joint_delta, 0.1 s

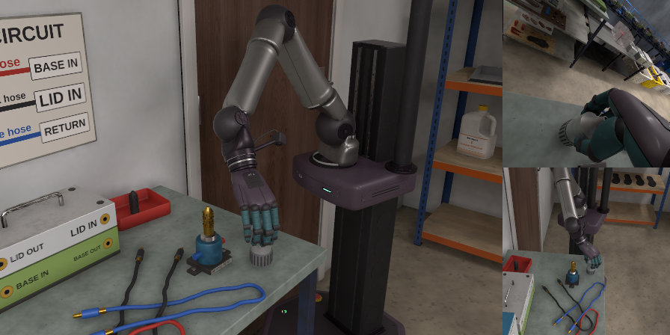R joints 11 34 41 95 17 40 -73, 497 263 76, 0 0 -100, 12 99 0, 34, tips 15 24 124, 22 73 125, 4 74 125, -13 67 122, -28 69 109. Torso joints 614. Base. Camera 1002 992 582, -51 -78 -37, -84 55 0

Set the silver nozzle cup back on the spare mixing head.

R508455511457503584523485t503530490i499480495m500489497r500501500l500501500 B500500500
